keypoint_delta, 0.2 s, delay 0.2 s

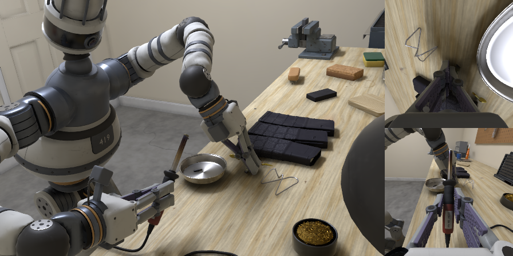R -96 412 599, 61 21 77, 79 -8 -60, 20. L 94 481 786, 49 86 -14, -78 50 37, 0. Camera 499, -4 43 90, 100 9 0

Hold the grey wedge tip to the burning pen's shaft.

R500500500515498488483501513 L498497507497500490495500487
